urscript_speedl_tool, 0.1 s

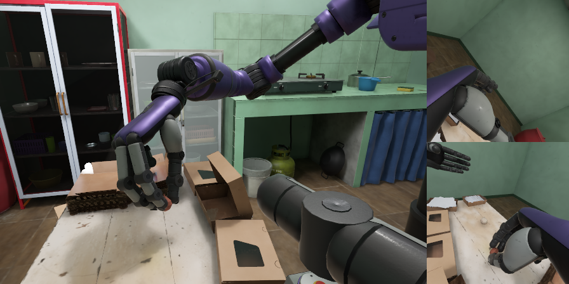R -111 297 504, 23 92 -33, -67 -10 -74, 16, tips 27 60 218, 41 100 219, 10 103 219, -17 75 98, -39 73 89. L -28 94 62, -68 2 73, 73 -13 67, 168, tips 26 18 216, 37 -182 218, 7 -183 219, -22 -184 213, -49 -181 180. Camera 405, 0 32 95, 100 0 0

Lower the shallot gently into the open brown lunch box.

speedl(in_tool([0.008, -0.060, -0.017, 0.30, 0.10, -0.67]), a=5) # right
rq_move(254) # right
set_thumb([0.000, 0.000, 0.000]) # right
set_index([0.000, 0.000, 0.000]) # right
set_middle([0.000, 0.000, 0.000]) # right
set_ring([0.000, 0.000, 0.000]) # right
set_little([0.000, 0.000, 0.000]) # right
speedl(in_tool([0.000, 0.000, 0.000, 0.00, 0.00, 0.00]), a=5) # left
rq_move(0) # left
set_thumb([0.000, 0.000, 0.000]) # left
set_index([0.000, 0.000, 0.000]) # left
set_middle([0.000, 0.000, 0.000]) # left
set_ring([0.000, 0.000, 0.000]) # left
set_little([0.000, 0.000, 0.000]) # left
